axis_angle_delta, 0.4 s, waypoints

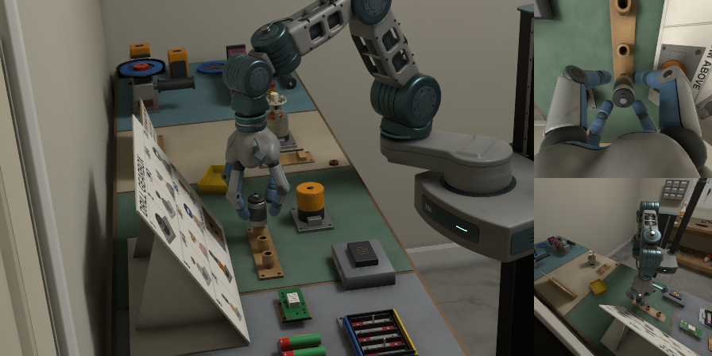R 534 -87 77, 0 0 -100, 43 -90 0, 59, tips 0 -39 158, 39 0 158, 0 39 157, -39 0 158. Base. Camera 1201 1320 838, -40 -82 -41, -88 46 -6

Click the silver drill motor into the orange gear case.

position: 0.0 0.0 0.0; gripper: 4.9; thumb: 0.0 0.5 0.0; index: -0.6 0.0 0.0; middle: 0.0 -0.5 0.0; ring: 0.5 0.0 0.0
